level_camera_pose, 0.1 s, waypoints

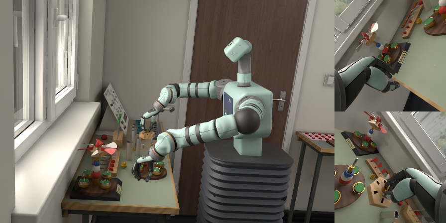R -53 506 1674, 0 100 0, -96 0 -29, 6, tips 13 30 103, 20 52 105, 5 45 104. L -42 576 1257, 0 100 0, 93 0 -37, 19, tips 13 -24 105, 20 -55 105, 5 -55 105. Base. Camera 689, 2 23 97, 100 -9 0
R487626668500600500404500471006t500500500i500500500m500500500 L490644564500600500593500463019t500500500i500500500m500500500 B500500500

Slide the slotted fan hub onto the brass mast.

R490615655500600500405500467000t502507498i499494498m499499499 L490644564500600500593500462019
